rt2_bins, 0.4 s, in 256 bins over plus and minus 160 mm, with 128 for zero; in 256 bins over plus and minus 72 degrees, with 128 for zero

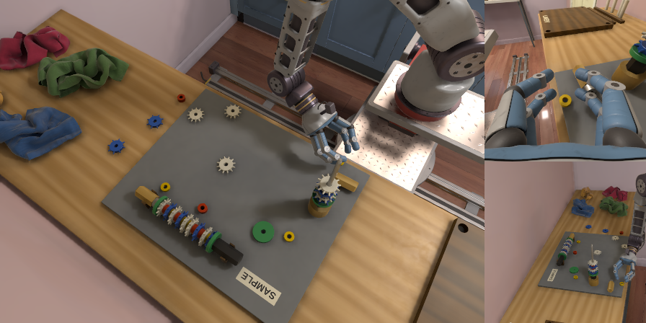R 570 -107 67, 21 88 -42, 97 -23 0, 32, tips 18 -25 147, 18 23 147, -18 24 147, -18 -23 147. Base. Camera 1074 -55 853, -37 -30 -88, -57 82 -4

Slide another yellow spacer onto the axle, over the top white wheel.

0 128 128 123 127 128 128 188 128 128 128 128 128 128 128 128 128 128 128 128 128 128 128
